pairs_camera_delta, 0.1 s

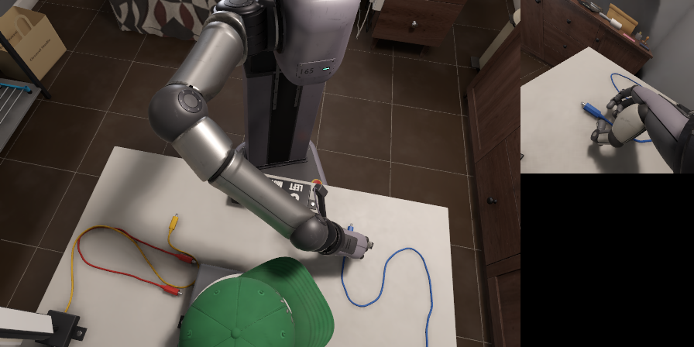R 195 147 759, 9 17 98, 95 29 -14, 15, tips 14 20 90, 14 59 91, 5 36 62, -8 34 56. Base. Camera 755, 2 -46 -89

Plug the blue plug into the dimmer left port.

position x=+5 y=+8 z=+11 rotation rx=+0.1 ry=-0.7 rz=-1.3 thumb thumb_x=+0 thumb_y=-1 thumb_z=+0 index index_x=+0 index_y=+0 index_z=+0 middle middle_x=+0 middle_y=+0 middle_z=-1 ring ring_x=+0 ring_y=+0 ring_z=-1 | base forward=+0 left=+0 turn_left=+0.0
